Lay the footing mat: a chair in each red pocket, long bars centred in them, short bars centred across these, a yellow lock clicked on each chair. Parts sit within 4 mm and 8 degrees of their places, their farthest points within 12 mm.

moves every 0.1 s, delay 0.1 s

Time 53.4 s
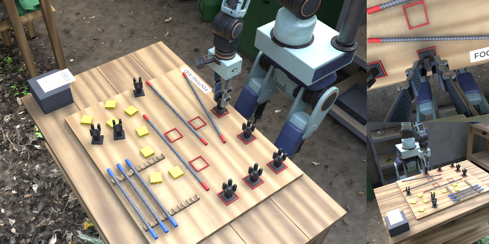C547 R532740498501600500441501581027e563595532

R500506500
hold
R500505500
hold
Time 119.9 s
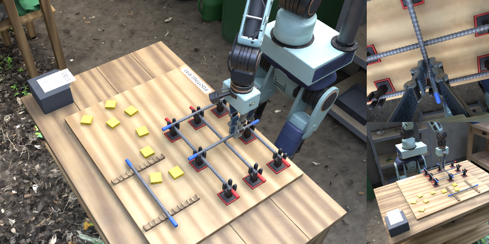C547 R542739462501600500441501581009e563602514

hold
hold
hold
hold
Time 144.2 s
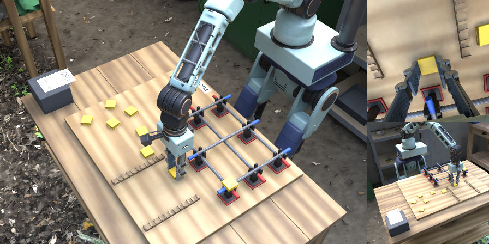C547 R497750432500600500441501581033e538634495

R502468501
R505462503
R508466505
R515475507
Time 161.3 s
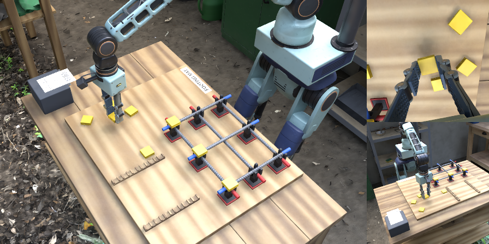C547 R447740481500600499427501569033e518638524

R550483493501503499500
R552490494501503499500
R553493493500503499500
R554494493500503499500
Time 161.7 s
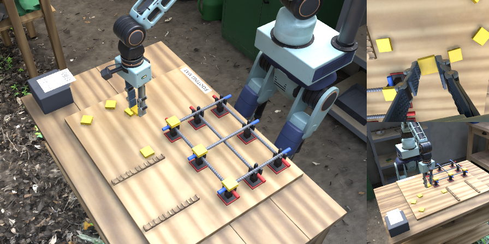C547 R468732479500600500430500571033e531619525

R554494493500503499500
R554494493500503499500
R554494493500503499500
R555494493500503499500
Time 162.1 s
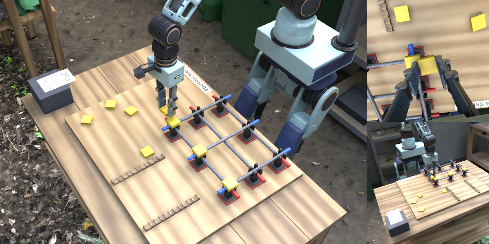C547 R492729476500600499433500575033e544607525

R554494492500503499500
R553494492500503499500
R553494493500503499500
R554494493500503499500
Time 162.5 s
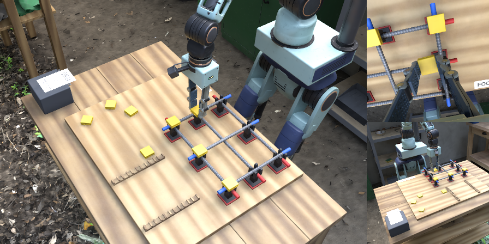C547 R515727474500600499437500578033e558599526

R552495493500503499500
R549496493500503499500
R543499495
R537502496501501499500
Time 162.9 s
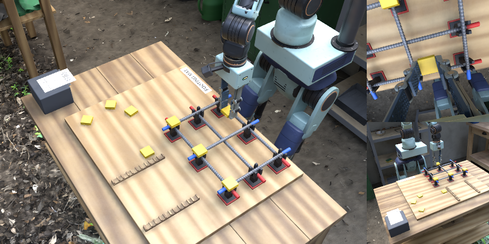C547 R539724471500600499441501580033e570594528

R529506496500501499500
R520509496
R512509498
R505507499
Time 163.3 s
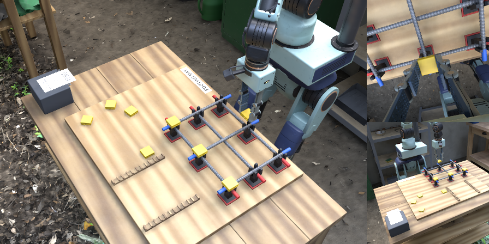C547 R552727470500600499442501581033e574593527

R501504500
hold
hold
hold
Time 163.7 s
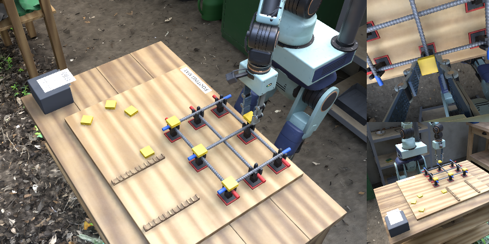C547 R553729469501600499442501581033e573594526

R499508500
R498516500
R499516500
R500512500
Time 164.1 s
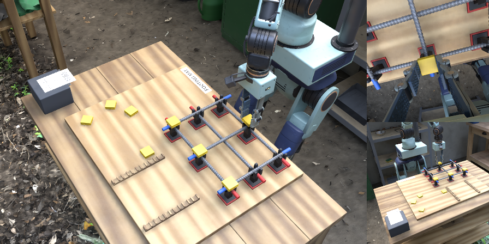C547 R552733469501600500442501581033e571595523

R500510500
R500511500
R500514500
R500518500
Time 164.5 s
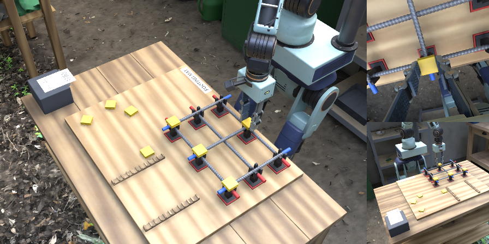C547 R553736469501600499442501581033e569596521

R500518500
hold
R500513500
R500509500
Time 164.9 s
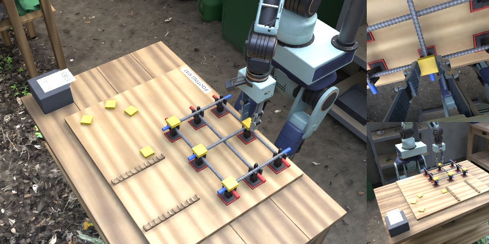C547 R553736469500600499442501581033e569596520

R500508501
hold
hold
R500503500
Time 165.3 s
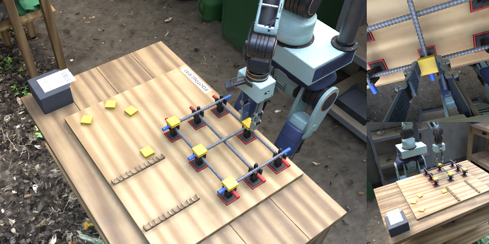C547 R553736469500600499442501581033e570596521

R500498500
R500497500
hold
R500498500
hold
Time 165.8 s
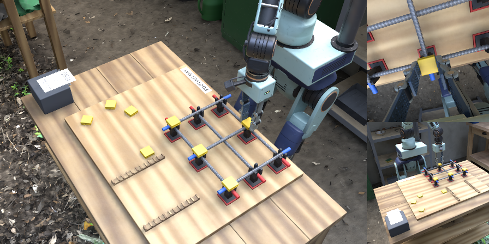C547 R553735469501600499442501581033e570596521

hold
R500500500
R500502500500500500515
hold
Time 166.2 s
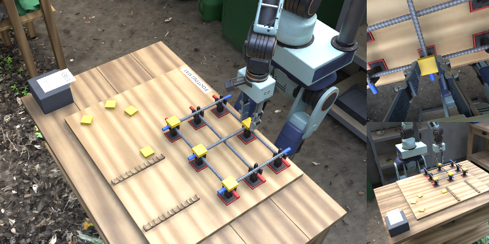C547 R553736469501600499442501581033e570596521

hold
hold
R500499500
R500493501
